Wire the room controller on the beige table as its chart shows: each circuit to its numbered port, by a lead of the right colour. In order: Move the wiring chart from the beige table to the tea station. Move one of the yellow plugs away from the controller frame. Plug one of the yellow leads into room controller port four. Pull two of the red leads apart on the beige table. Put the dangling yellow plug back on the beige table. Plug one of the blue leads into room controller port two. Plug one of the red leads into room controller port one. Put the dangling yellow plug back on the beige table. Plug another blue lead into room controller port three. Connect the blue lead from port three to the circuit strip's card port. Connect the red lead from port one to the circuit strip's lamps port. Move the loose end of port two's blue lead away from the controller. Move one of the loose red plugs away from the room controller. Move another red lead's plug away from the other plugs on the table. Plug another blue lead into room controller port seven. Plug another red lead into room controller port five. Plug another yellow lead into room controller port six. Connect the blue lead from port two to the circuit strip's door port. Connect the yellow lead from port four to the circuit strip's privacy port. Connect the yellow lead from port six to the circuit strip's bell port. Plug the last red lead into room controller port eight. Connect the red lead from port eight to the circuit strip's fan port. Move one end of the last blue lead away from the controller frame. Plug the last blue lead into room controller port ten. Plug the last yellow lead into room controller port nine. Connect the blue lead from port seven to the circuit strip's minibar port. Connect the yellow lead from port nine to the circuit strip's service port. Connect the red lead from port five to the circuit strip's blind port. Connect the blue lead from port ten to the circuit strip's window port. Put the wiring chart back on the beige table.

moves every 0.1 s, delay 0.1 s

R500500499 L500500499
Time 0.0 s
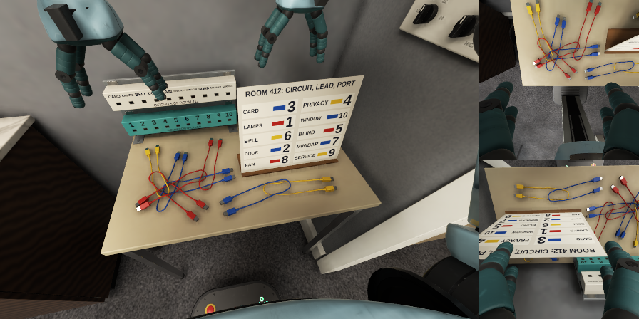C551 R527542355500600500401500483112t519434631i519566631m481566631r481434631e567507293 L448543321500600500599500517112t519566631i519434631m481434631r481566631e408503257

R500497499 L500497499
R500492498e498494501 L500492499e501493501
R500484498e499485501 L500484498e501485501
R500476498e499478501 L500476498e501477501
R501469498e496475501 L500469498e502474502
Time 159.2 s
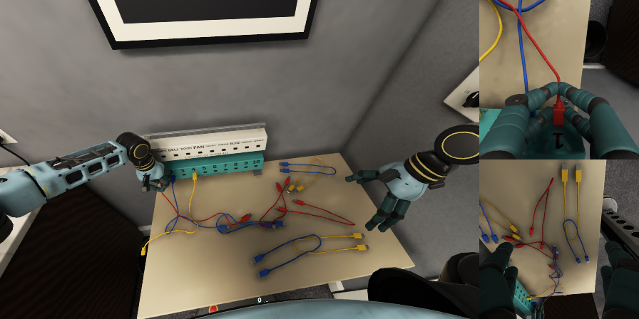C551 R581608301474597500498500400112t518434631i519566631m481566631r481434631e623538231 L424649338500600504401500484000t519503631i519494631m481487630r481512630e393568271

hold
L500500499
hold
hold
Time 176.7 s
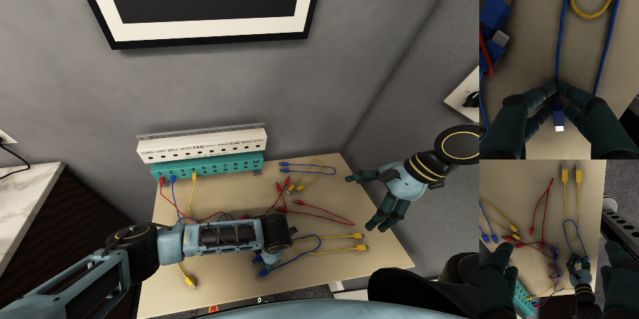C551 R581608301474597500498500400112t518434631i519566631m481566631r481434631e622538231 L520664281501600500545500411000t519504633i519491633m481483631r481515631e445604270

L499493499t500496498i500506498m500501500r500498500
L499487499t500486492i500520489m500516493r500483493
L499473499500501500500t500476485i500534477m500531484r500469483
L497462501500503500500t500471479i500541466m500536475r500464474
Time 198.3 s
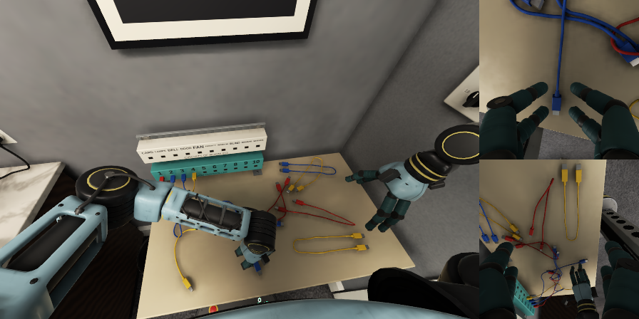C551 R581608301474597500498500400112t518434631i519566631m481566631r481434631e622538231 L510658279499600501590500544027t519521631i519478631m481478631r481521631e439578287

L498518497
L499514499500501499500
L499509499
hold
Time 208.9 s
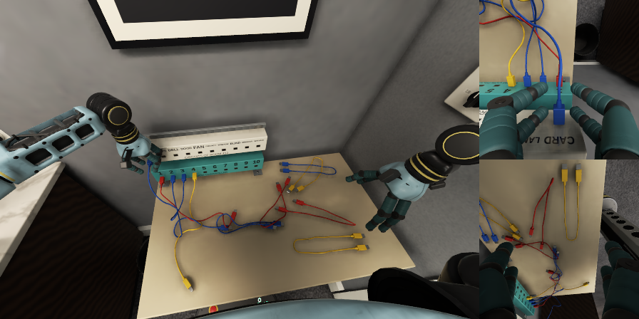C551 R581608300474597500498500400112t518434631i519566631m481566631r481434631e622538230 L424619338499600504401500486028t518522631i519478631m481478631r481522631e389561268

L501494493
L502489485
L504482473500501500500
L511479464500502500500
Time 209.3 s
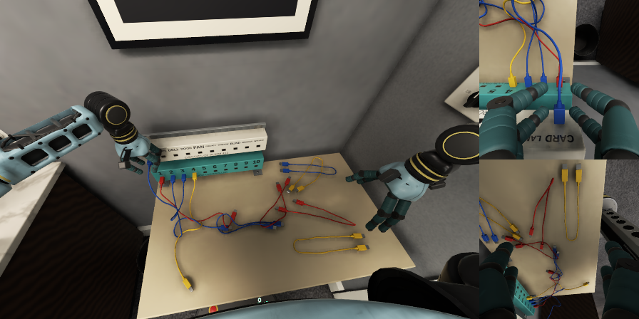C551 R581608300474597500498500400112t518434631i519566631m481566631r481434631e622538230 L425616335499600504401500486028t518522631i519478631m481478631r481522631e386560265

L524482462499505500500
L537489466498508500500
L549497473498511500500
L557502479498513500500
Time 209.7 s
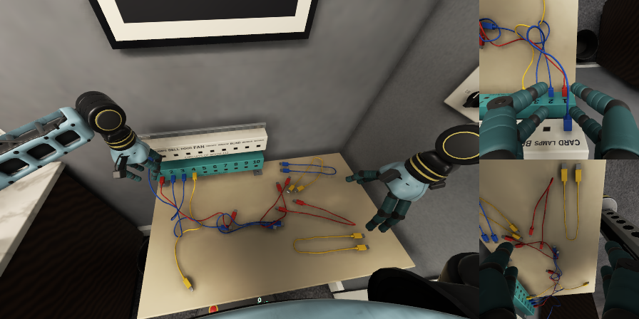C551 R581608301474597500498500400112t518434631i519566631m481566631r481434631e623538231 L434611323499600504400499492028t518522631i519478631m481478631r481522631e385560264

L561506483498514499500e523503527
L560511485498514499500
L556519485498513499500
L551529485499512500500
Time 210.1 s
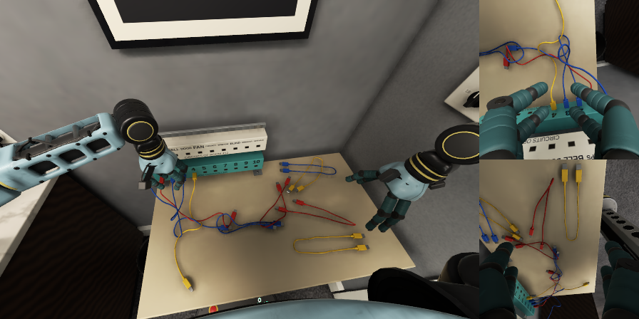C551 R581608300474597500498500400112t518434631i519566631m481566631r481434631e622538230 L454613317499600502400499509028t518522631i519478631m481478631r481522631e393561273

L547537486499511499500
L544543486499511499500
L543545487499510499500
L542546487500510499500
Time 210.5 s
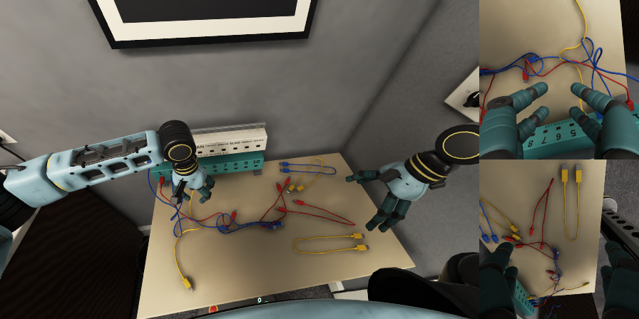C551 R581608300474597500498500400112t518434631i519566631m481566631r481434631e622538231 L471626313499600500402499522028t518522631i519478631m481478631r481522631e404569280

L542546487500510499500
L540546487500510500500
L536546489500509500500e534520507
L528542492501506499500
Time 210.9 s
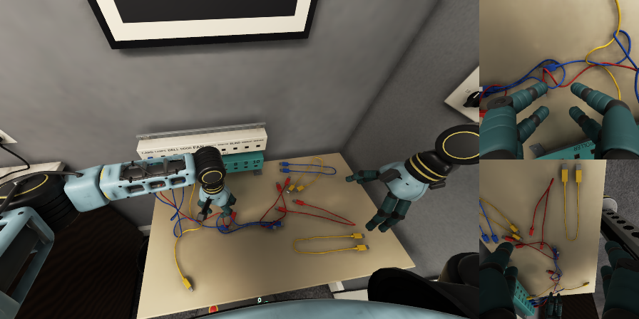C551 R581608300474597500498500400112t518434631i519566631m481566631r481434631e622538230 L485642309499600499406499533028t518522631i519478631m481478631r481522631e416577283

L516535495501504499500
L506525497
hold
L499505499
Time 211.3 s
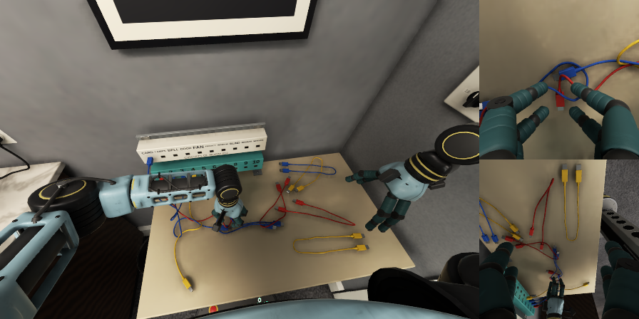C551 R581608300474597500498500400112t518434631i519566631m481566631r481434631e622538231 L491654307499600499407500538028t518522631i519478631m481478631r481522631e421581283

hold
hold
hold
L500497499500493500500
L502495499500484500500
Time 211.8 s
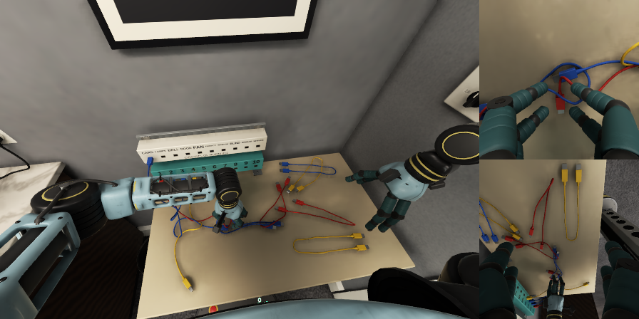C551 R581608300474597500498500400112t518434631i519566631m481566631r481434631e622538231 L491655307499600499407500538028t518522631i519478631m481478631r481522631e421581283

L504492499500473500500
L506489500500464500500
L506488500500459500500
L507487501500457500500
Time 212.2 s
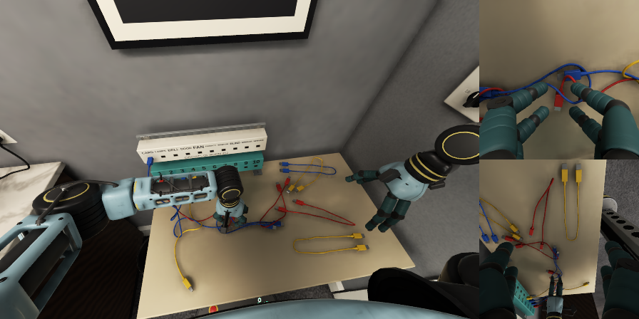C551 R581608300474597500498500400112t518434631i519566631m481566631r481434631e622538231 L493652308500600499400500505028t518522631i519478631m481478631r481522631e422583283

L506487502500457500500e505502501
L506487503500457500500
L505488504500457500500
L505491505500456500500
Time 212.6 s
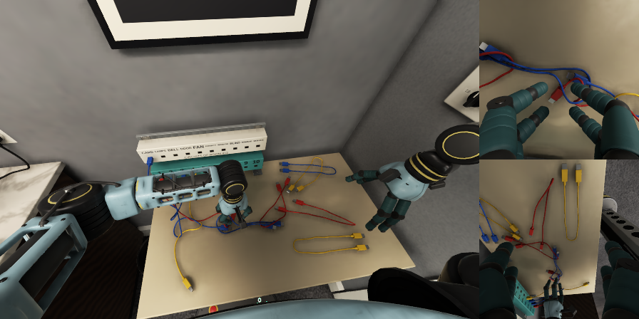C551 R581608300474597500498500400112t518434631i519566631m481566631r481434631e622538231 L495647309500600499411499455028t518522631i519478631m481478631r481522631e424584283

L505494505500456500500
L504497506500456500500
L503499506500457500500
L503500507501457500500
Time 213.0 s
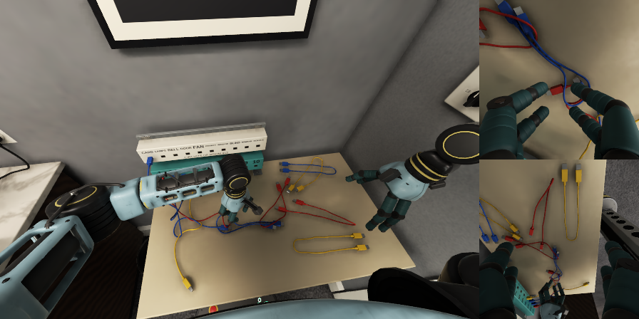C551 R581608300474597500498500400112t518434631i519566631m481566631r481434631e622538231 L497645311500600499445499416028t518522631i519478631m481478631r481522631e426586282

L502500507501457500500e506505498
L501500507501457500500
L500499508500457500500
L499500508500457500500
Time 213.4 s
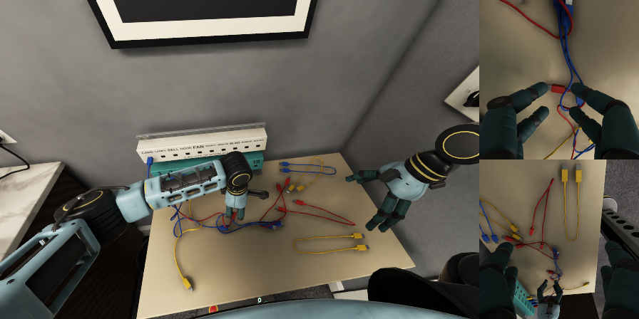C551 R581608300474597500498500400112t518434631i519566631m481566631r481434631e622538231 L498646314500600500494500400028t518522631i519478631m481478631r481522631e429589281

L498502507500456500500
L497503507501456500500
L496503507501457500500
L495503506501457500500e503506496
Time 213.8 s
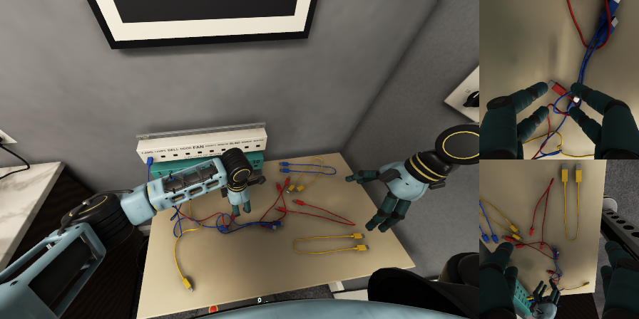C551 R581608300474597500498500400112t518434631i519566631m481566631r481434631e622538230 L497646317500600500545499411028t518522631i519478631m481478631r481522631e430592279

L495503505500457500500
L495504505500457500500
L495508504500461500500
L495512503501466500500
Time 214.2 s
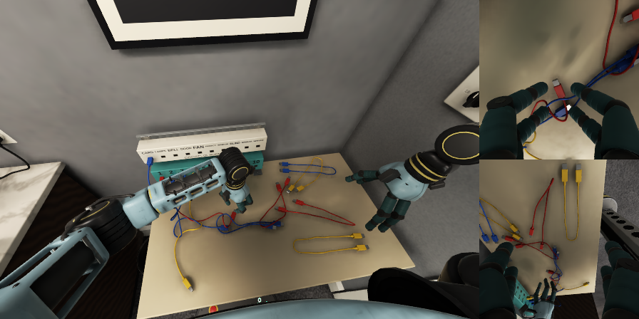C551 R581608300474597500498500400112t518434631i519566631m481566631r481434631e622538231 L496648319500600500583499445028t518522631i519478631m481478631r481522631e431595277

L496517501501477500500
L497519501501487500500
L498514500
L499507499
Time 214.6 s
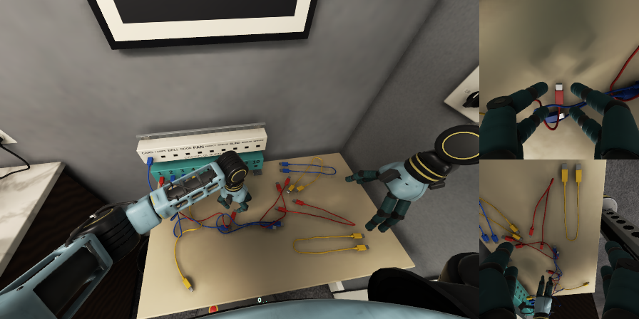C551 R581608300474597500498500400112t518434631i519566631m481566631r481434631e622538231 L495654320500600500595500469028t518522631i519478631m481478631r481522631e432598275

hold
hold
hold
L499507498
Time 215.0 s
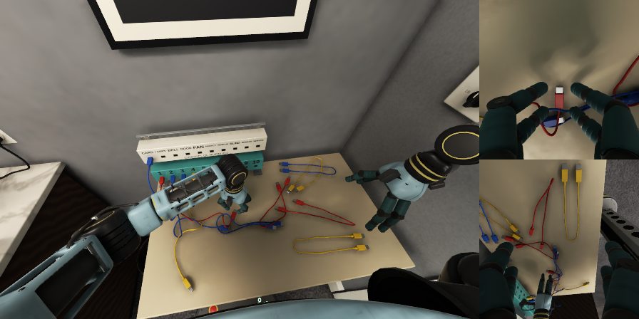C551 R581608300474597500498500400112t518434631i519566631m481566631r481434631e622538231 L495655320500600501595500469028t518522631i519478631m481478631r481522631e432598275

L499515497
L499520496
L499521497
L499518498
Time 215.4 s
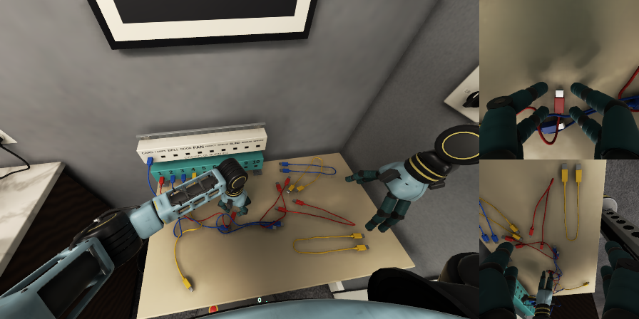C551 R581608300474597500498500400112t518434631i519566631m481566631r481434631e622538231 L495661319500600501595500469028t518522631i519478631m481478631r481522631e433599273

L500514499
L500508499
hold
hold
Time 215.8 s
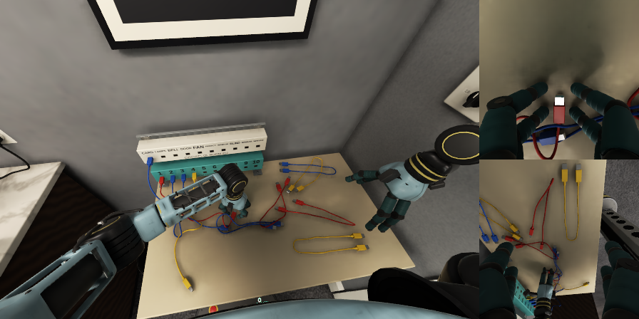C551 R581608300474597500498500400112t518434631i519566631m481566631r481434631e622538231 L495665319500600501595500469028t518522631i519478631m481478631r481522631e434600273

hold
L499500499t500496500i500504500m500505500r500495500
L499501499500499500500e500498503
Lt500496500i500504500m500505500r500495500
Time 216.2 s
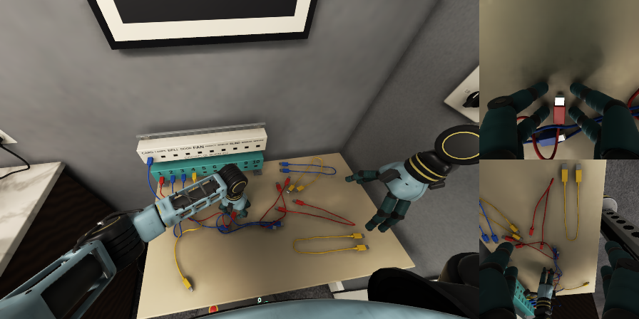C551 R581608300474597500498500400112t518434631i519566631m481566631r481434631e622538231 L495665319500600501595500469022t518519631i519481631m481481631r481519631e434600273

Lt500496500i500504500m500505500r500495500
Lt500496500i500504500m500505500r500495500
Lt500496500i500504500m500505500r500495500
Lt500496500i500504500m500505500r500494500
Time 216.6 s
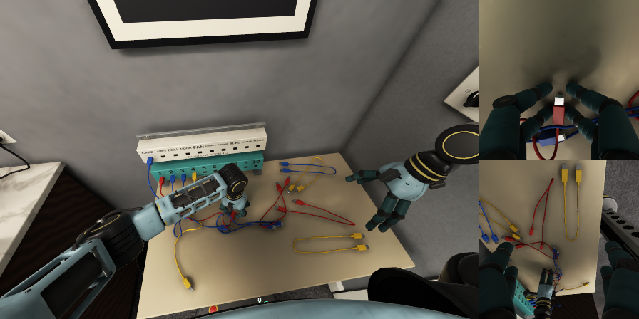C551 R581608301474597500498500400112t518434631i519566631m481566631r481434631e622538231 L495664319500600501595500470013t518514631i519485631m481484631r481515632e434600274

Lt500496500i500504500m500501499r500500499
Lt500496500i500504500m500500499r500500499
Lt500496500i500504500
Lt500496500i500504500
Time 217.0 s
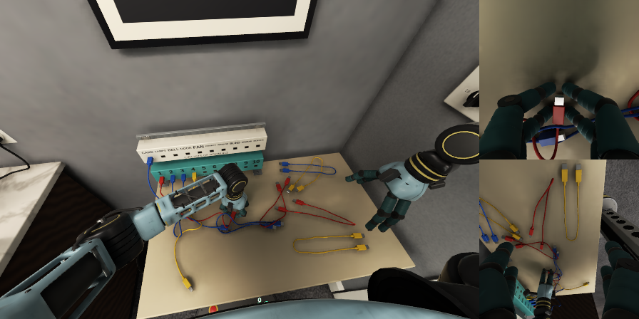C551 R581608301474597500498500400112t518434631i519566631m481566631r481434631e622538231 L495664319500600501595500470004t518510631i519490631m481484631r481515631e434600273

Lt500496500i500504500
Lt500496500i500504500
Lt500496500i500504500
L499499499t500495500i500505500
L500499500t500494500i500506500
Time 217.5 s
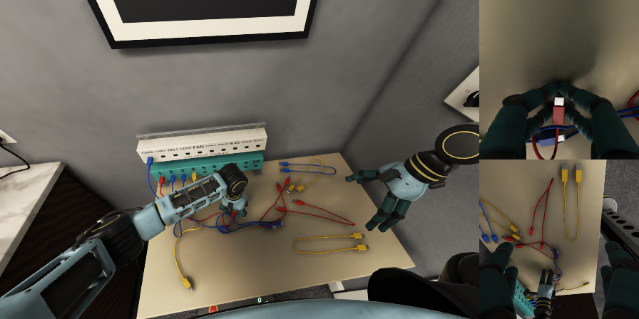C551 R581608301474597500498500400112t518434631i519566631m481566631r481434631e622538231 L495664319500600501595500470000t518506631i519492632m481484631r481515631e434600273

L502499503i500507499
L505499509500502500500t500493497i500509496m500507498r500493498
L511499520500506500500t500483490i500525485m500522490r500478490
L517499529500511500500t500475482i500537472m500535479r500465478
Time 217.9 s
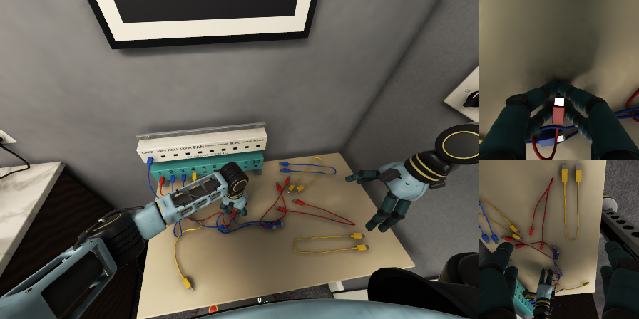C551 R581608301474597500498500400112t518434631i519566631m481566631r481434631e622538231 L496664322500600501595500469000t518504632i519493633m481485631r481514631e437598275

L521499532500515500500t500473480i500540467m500538475r500463474
L521499529501516500500m500537475
L517499521501513499500
L512500514501509499500
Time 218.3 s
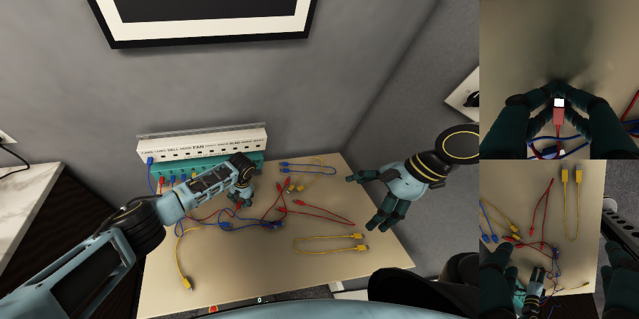C551 R581608300474597500498500400112t518434631i519566631m481566631r481434631e622538230 L503664332500600500588500453000t518503631i519494632m481487630r481512630e451591279

L506500507501505500500
Lt501479486i500533476m500530482r500470481
L500500500501501500500t501485491i500525484m500522489r500478489
Lt500491495i500515491m500513494r500486494
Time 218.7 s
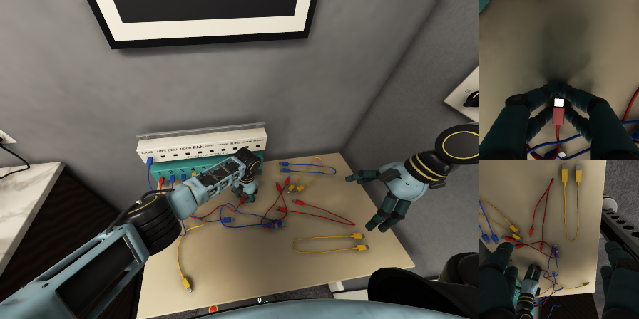C551 R581608300474597500498500400112t518434631i519566631m481566631r481434631e622538231 L505664335500600500585500448000t518503631i519494632m481487630r481512630e456589279

Lt500498499i500505497m500503499r500496499
Lt500499498i500504497m500503499r500497499
Lt500500499i500503498m500503499r500497499
L499498498t500506499i500497499m500501499r500500499
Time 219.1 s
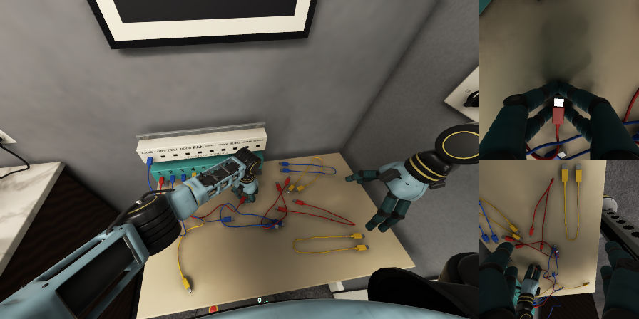C551 R581608300474597500498500400112t518434631i519566631m481566631r481434631e622538230 L505664335500600501585500448000t518505631i519493631m481485631r481514631e455590279

L499497498501500500500t500515501i500487500m500496500r500505500
Lt500518500i500483500m500494500r500507500
Lt500513500r500507500
Li500493500
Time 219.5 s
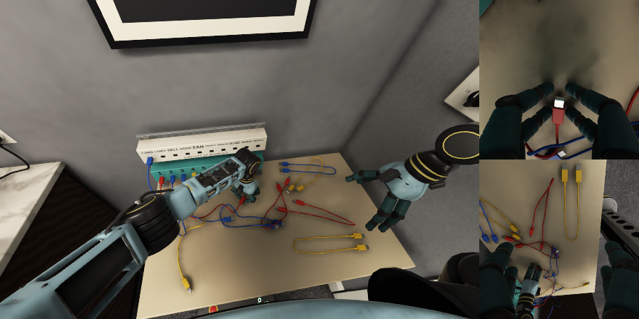C551 R581608300474597500498500400112t518434631i519566631m481566631r481434631e622538230 L505664335500600501585500448024t518521631i519480631m481481631r481519631e454590279

L499499499t500501500i500498500r500502500
L499497499t500499500
L499492499i500501500
L499485499
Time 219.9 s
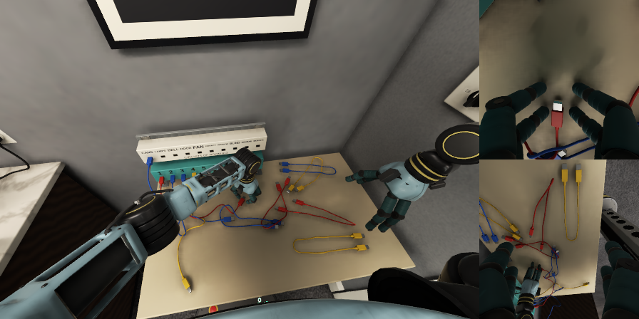C551 R581608300474597500498500400112t518434631i519566631m481566631r481434631e622538230 L505663335500600501585500448031t518523631i519476631m481479631r481522631e454590279

L499479499t500499500
L499475499i500501500
L499476499
L499484498t500499500i500501500
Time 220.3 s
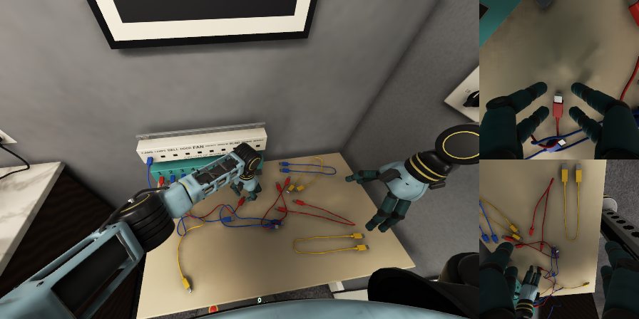C551 R581608300474597500498500400112t518434631i519566631m481566631r481434631e622538230 L505656335500600502585500448029t518522631i519477631m481479631r481522631e451589281

hold
hold
L500499499
hold
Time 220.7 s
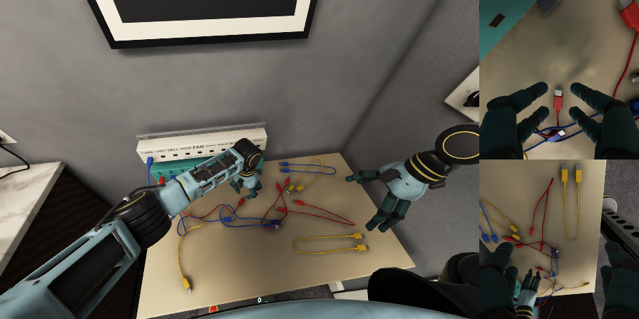C551 R581608300474597500498500400112t518434631i519566631m481566631r481434631e622538230 L505654335500600501585500448027t518522631i519478631m481479631r481522631e450589281

hold
L500497498500507499500
L500495497500516499500
L501492495500527500500e495494504
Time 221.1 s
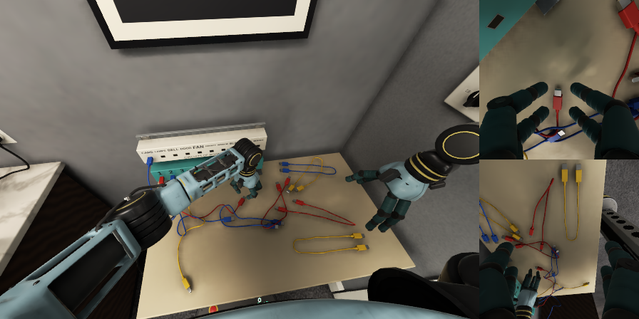C551 R581608300474597500498500400112t518434631i519566631m481566631r481434631e622538230 L505653334501600501583500444027t518522631i519478631m481479631r481522631e450589281

L502490493500535500500e494493504
L502488491500540500500e493493505
L501487491500542500500
L500487490500543500500
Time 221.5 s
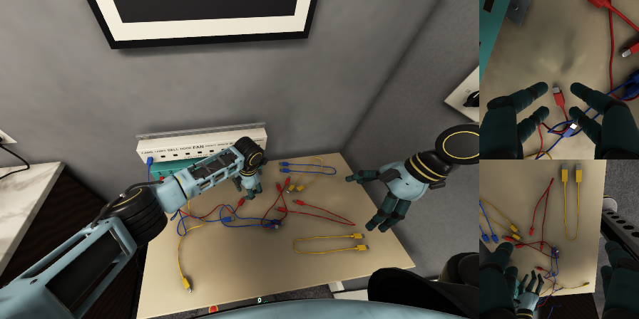C551 R581608300474597500498500400112t518434631i519566631m481566631r481434631e622538230 L506650332501600501554500416027t518522631i519478631m481479631r481522631e447587283

L499488490500543500500
L498490490500543500500
L498491490499543500500
L497494490499543500500
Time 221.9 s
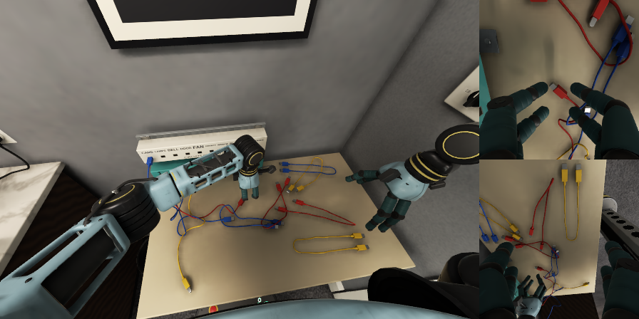C551 R581608300474597500498500400112t518434631i519566631m481566631r481434631e622538230 L506646329501600501505501400027t518522631i519478631m481479631r481522631e443585284

L497497490499543500500
L496499490500543500500e492494503
L495499491500542500500e491493503
L493499491500542500500
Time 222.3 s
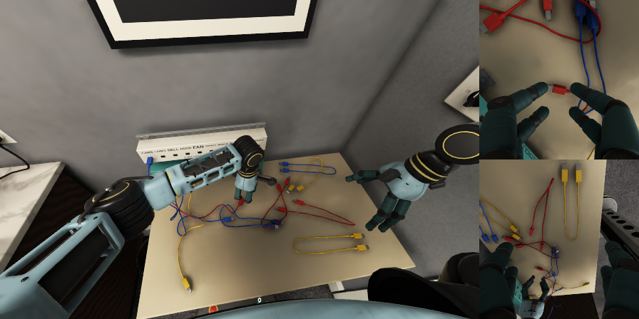C551 R581608300474597500498500400112t518434631i519566631m481566631r481434631e622538230 L505645326501600499454500411027t518522631i519478631m481479631r481522631e440584285

L493499491500543500500
L492500492500543500500
L492501493500543500500
L491502494500543500500
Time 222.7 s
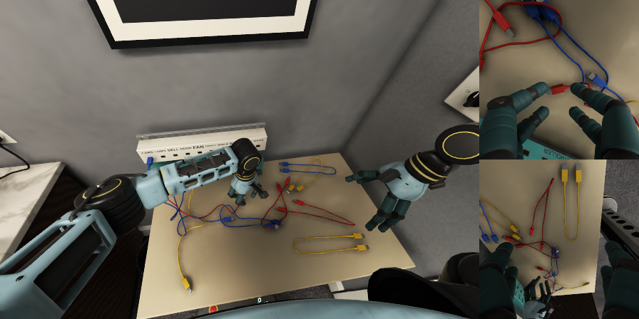C551 R581608300474597500498500400112t518434631i519566631m481566631r481434631e622538230 L503645324501600499417500445027t518522631i519478631m481479631r481522631e437583285

L491502495500543500500
L491503495500543501500
L491503496500542501500e495493503
L491503497500543500500e494492503
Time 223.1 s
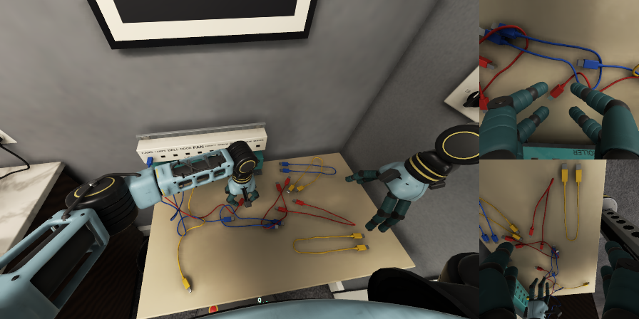C551 R581608300474597500498500400112t518434631i519566631m481566631r481434631e622538230 L500646322500600499400500493027t518522631i519478631m481479631r481522631e434581285

L491504498500542500500
L491508499500539500500
L493512499500533500500
L495517499500523500500
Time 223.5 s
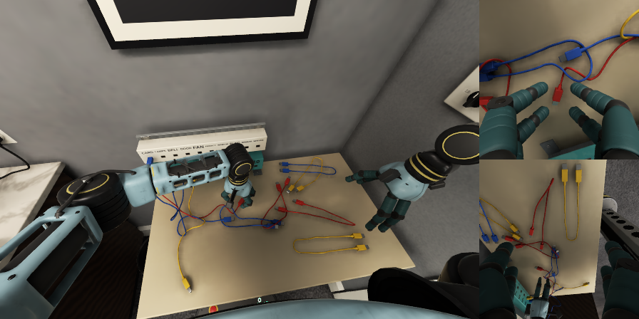C551 R581608300474597500498500400112t518434631i519566631m481566631r481434631e622538230 L497649322499600499409500541027t518522631i519478631m481479631r481522631e432580286

L497518499
L499513499
L499507498500501500500
hold
